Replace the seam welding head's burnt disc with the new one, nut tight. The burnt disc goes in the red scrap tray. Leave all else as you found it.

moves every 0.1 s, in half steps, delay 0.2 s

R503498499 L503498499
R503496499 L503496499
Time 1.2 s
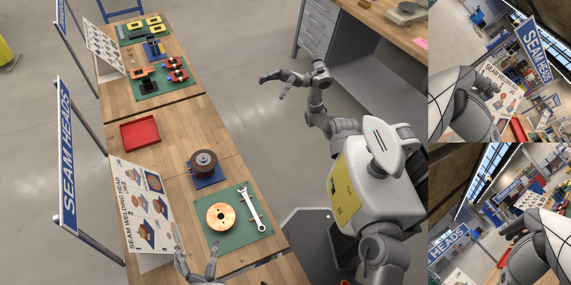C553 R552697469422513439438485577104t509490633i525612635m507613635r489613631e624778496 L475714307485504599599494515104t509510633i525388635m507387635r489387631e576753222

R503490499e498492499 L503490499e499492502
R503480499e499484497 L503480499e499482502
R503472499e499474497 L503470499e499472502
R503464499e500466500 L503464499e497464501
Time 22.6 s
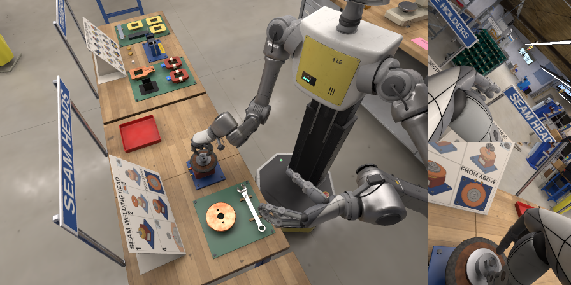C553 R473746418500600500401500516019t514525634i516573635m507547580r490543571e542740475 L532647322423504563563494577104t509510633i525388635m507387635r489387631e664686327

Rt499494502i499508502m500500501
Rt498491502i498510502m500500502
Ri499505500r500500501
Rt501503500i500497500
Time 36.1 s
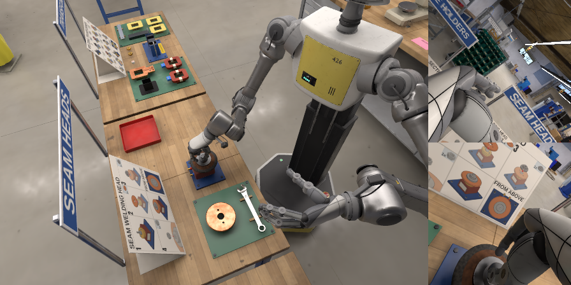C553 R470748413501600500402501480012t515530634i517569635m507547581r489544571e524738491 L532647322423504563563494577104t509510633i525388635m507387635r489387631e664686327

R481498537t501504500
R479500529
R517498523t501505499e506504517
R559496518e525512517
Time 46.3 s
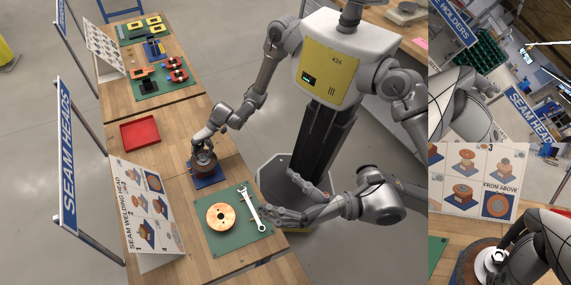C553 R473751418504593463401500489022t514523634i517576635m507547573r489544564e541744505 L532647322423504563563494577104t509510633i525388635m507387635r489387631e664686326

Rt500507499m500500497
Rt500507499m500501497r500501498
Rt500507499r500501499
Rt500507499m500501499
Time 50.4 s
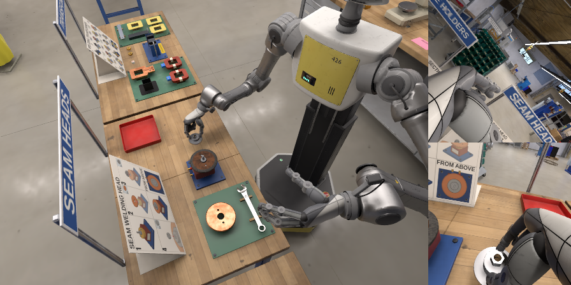C553 R460764458505593463401500488022t514523634i517575635m507548568r489546560e548741534 L532647322423504563563494577104t509510633i525388635m507387635r489387631e664686326

R502532501t501520495
R502524501t501520495
R501518503t501520495
R501510503t501520495
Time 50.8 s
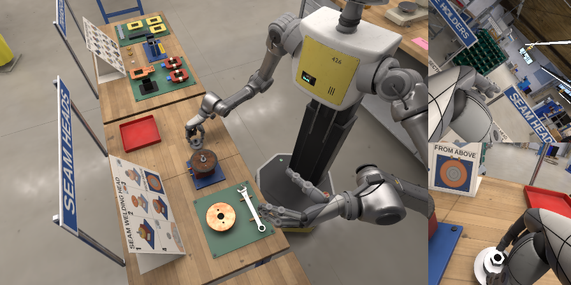C553 R460773457504593463401500488022t514523634i517575635m507548568r489546560e552742533 L532647322423504563563494577104t509510633i525388635m507387635r489387631e664686326

Rt502520495
Rt501520495
R502500501t501520495
Rt501520495
R502500501500498500500t501510498i501489497
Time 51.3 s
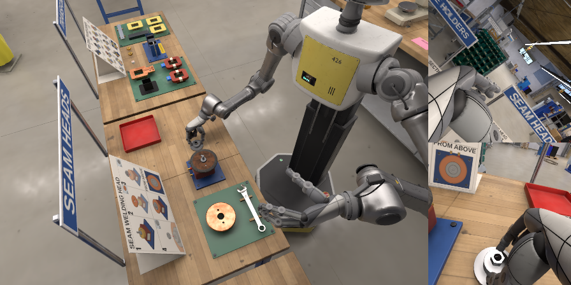C553 R460776458504593463401500488022t514524634i517575635m507548568r489546560e553742533 L532647322423504563563494577104t509510633i525388635m507387635r489387631e664686326

Rt500499500i500499500
Ri500501500
Rt500499500
hold
Rt500499500i500501500
Rt499495500i500505500m500500501
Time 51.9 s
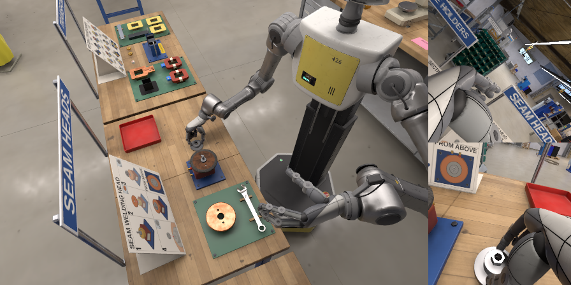C553 R460776457505593463401500487025t514522634i517578635m507548568r489546560e552742533 L532647322423504563563494577104t509510633i525388635m507387635r489387631e664686326

Rt498490500i500510500m500499506r500498505
Rt498486500i500512500m500498508r500497507
Rt497482500i499512500m500499508r500498508
Rt498488500i500511500m500500506r500499506
Rt499491500i500510500m500501504r500500504
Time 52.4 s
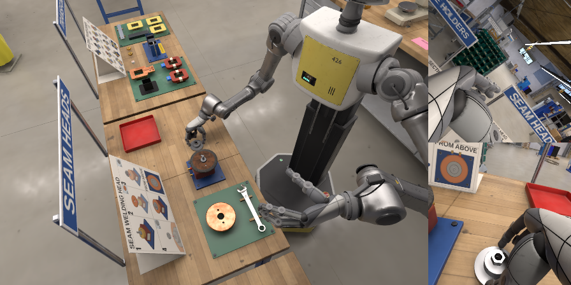C553 R460776457505593463401500487040t512511634i517588636m507546574r489544565e552742533 L532647322423504563563494577104t509510633i525388635m507387635r489387631e664686326

Rt499493500i500511500
Rt499492500i500511500r500500502
Ri500508500r500500501
Rm500500501
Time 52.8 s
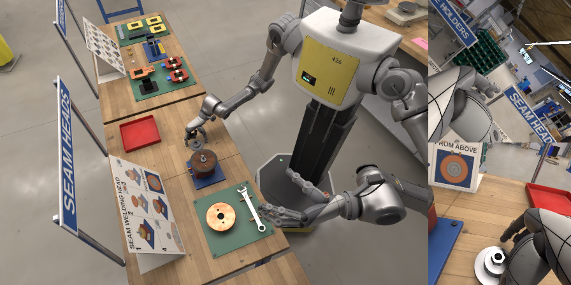C553 R460776457505593463401500487061t510498634i516603636m507547579r489544570e552742533 L532647322423504563563494577104t509510633i525388635m507387635r489387631e664686326

hold
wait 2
R501498503
R501488503
R501472503
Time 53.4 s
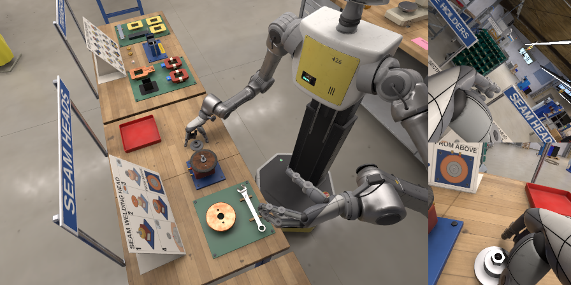C553 R460776457505593463401500487068t509493634i516608636m507547580r489543571e552742533 L532647322423504563563494577104t509510633i525388635m507387635r489387631e664686326

R501452503
R501434503
R501418498
R505404491500500500500e459492500
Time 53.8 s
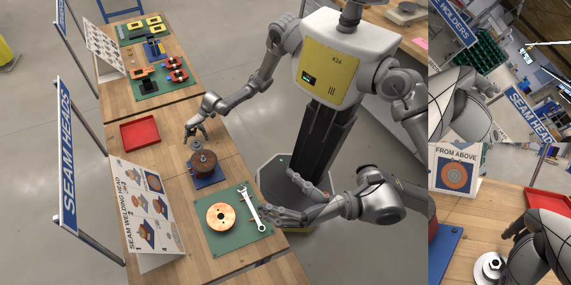C553 R460767458504593463401500488068t509493634i516608636m507547580r489543571e550741534 L532647322423504563563494577104t509510633i525388635m507387635r489387631e664686326

R512404475501500503500
R525418452503500506500
R535442430502502508500
R542466414503502511500
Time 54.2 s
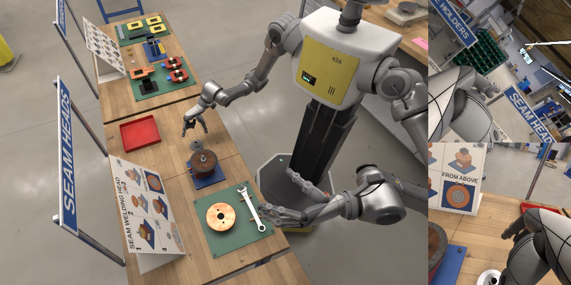C553 R461751454502593463401498488068t509493634i516608636m507547580r489543571e544740533 L532647322423504563563494577104t509510633i525388635m507387635r489387631e664686326

R544486410502500513500
R543498416502500513500
R539502428501500510500e510510446
R534500436502500508500e488502468
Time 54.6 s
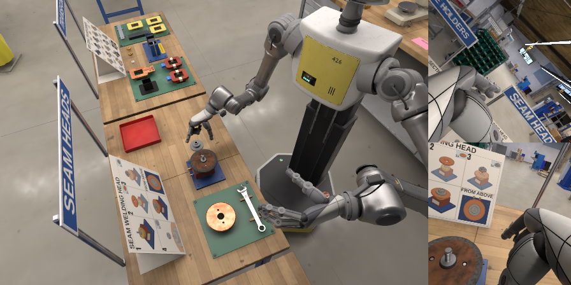C553 R469745436494594465401490489068t509493634i516608636m507547580r489543571e544744519 L532647322423504563563494577104t509510633i525388635m507387635r489387631e664686327

R528502447501500507500e477496480
R522502457501500505500e487498479
R516500468500500504500e494500478
R514498476e489498487
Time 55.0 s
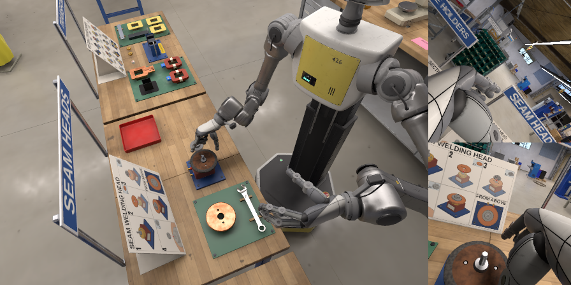C553 R476745423488594467402484489068t509493634i516608636m507547580r489543571e544745511 L532647322423504563563494577104t509510633i525388635m507387635r489387631e664686326

R511500485499500502500e487498495
hold
hold
R499498502
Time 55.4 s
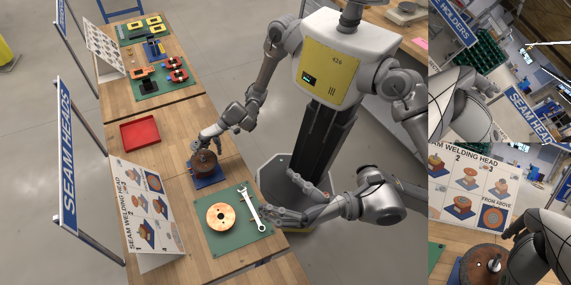C553 R478745418486593467402482490068t509493634i516608636m507547580r489543571e542745508 L532647322423503563563494577104t509510633i525388635m507387635r489387631e664686326

hold
Rt500499500i500502499m500500501
Rt499491497i502512495m499505512r500500506
Rt497479491i505524487m498530535r498510528
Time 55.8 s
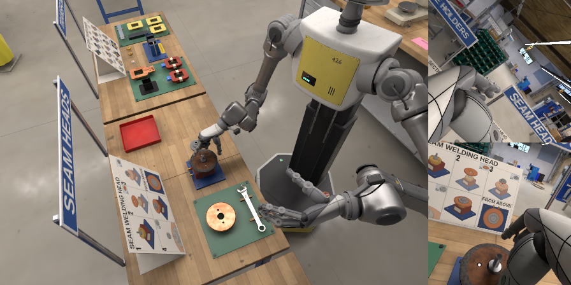C553 R478745418486593467402482490068t509493634i516608636m507547580r489543571e542745508 L532647322423504563563494577104t509510633i525388635m507387635r489387631e664686326

Rt497473486i507533479m498566537r497548549
Rt498476485i506524482m500582520r494588535
Ri504511489m502562501r499582513
Ri502505494r504556488
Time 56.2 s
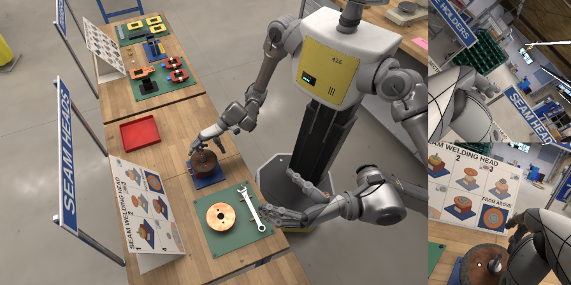C553 R478745418486593467402482490104t506470624i522634621m505590620r485566613e542745508 L532647322423504563563494577104t509510633i525388635m507387635r489387631e664686326

Rt500498497m501515494r505518492
Rr503510493
hold
R498502503502500497500t500501500i500495504m500497504r500498503
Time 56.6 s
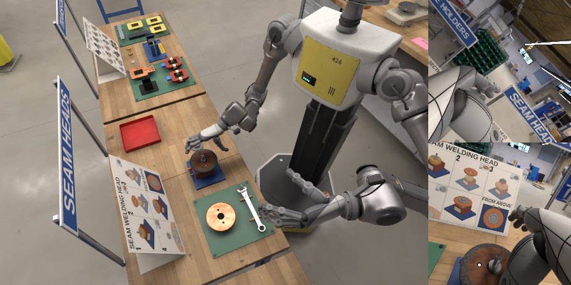C553 R478745418486593467402482489104t506461615i525642612m507639614r488639611e542745508 L532647322423503563563494577104t509510633i525388635m507387635r489387631e664686326

R494508499507500492500t500503502i500494506m500495505r500496504
R489514496509500489500t500504503i500494506m500495505r500496505
R486518492512500484500t500502501i500499500m500499500r500497503
R485524494513502482500t499507505i500496502m500498501
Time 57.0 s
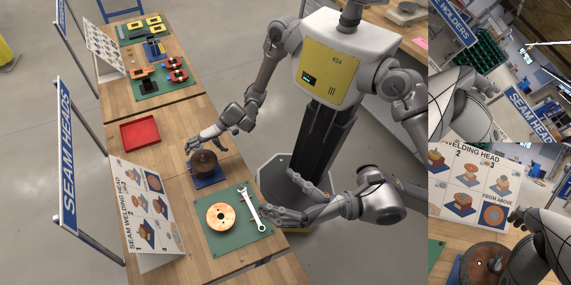C553 R477747417491595471401487489104t506463616i525637617m507638617r489638613e539744506 L532647322423504563563494577104t509510633i525388635m507387635r489387631e664686326

R487532495511502485500t500503502i500498501m500498502
R490538497508500491500t499504502i500497502m500498501
R496538500506500494500t500499499i500501500m500500501
R499532502i500501500m500500501
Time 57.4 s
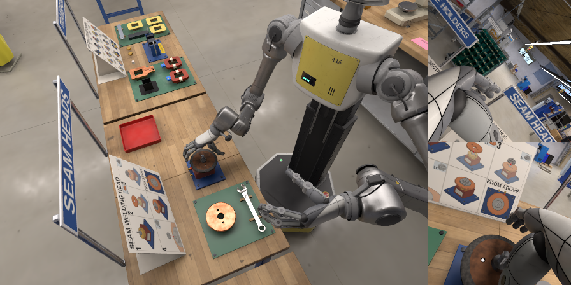C553 R475753416501597478401498489104t506467620i525634619m507636619r489636615e537743501 L532647322423504563563494577104t509510633i525388635m507387635r489387631e664686326

R501524503i500501500m500500501
R501514503e498498508
hold
hold
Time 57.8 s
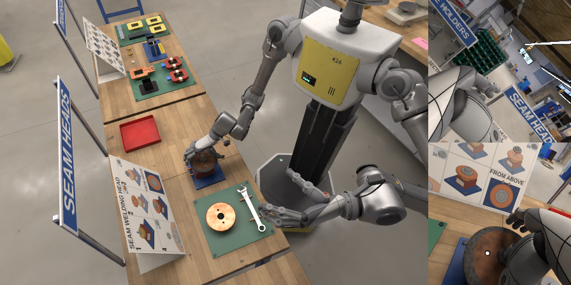C553 R474760416502598480401500489104t506467619i525635619m507636620r489636615e537743501 L532647322423504563563494577104t509510633i525388635m507387635r489387631e664686326

hold
Rt500502503i500496503m500496503r500496503
Rt500504505i500495504m500494504r500495504
Rt500505505i500495504m500495504r500495504
Rt500505504i500496504m500495504r500496504
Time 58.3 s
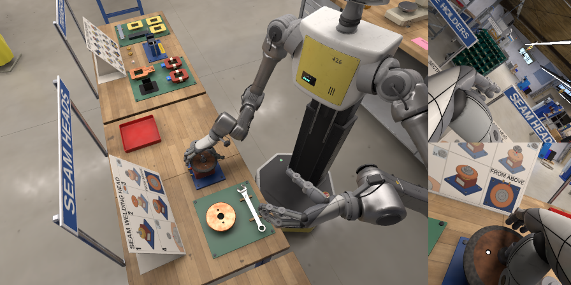C553 R474760416502598479401500489104t506468620i525633620m507634621r489634617e537743502 L532647322423503563563494577104t509510633i525388635m507387635r489387631e664686327

Rt500504503i500496504m500496504r500496504
Ri500495504m500495504r500495504
Rt500502501i500494504m500499500r500494504
Rt500502500i500498501m500500499r500494504
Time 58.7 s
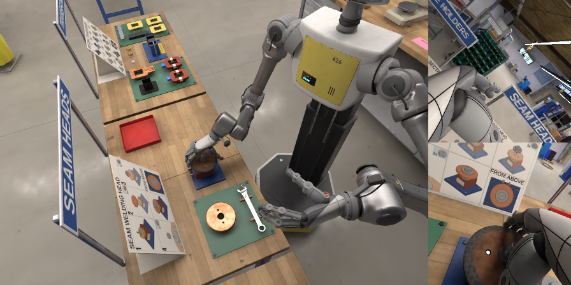C553 R474760416502598479401500489104t507474626i525628626m507628626r489628622e537743502 L532647322423504563563494577104t509510633i525388635m507387635r489387631e664686327

R501500503r500495504
Rt500503500r500499500
Rt501504501
Rt501505501r500500499
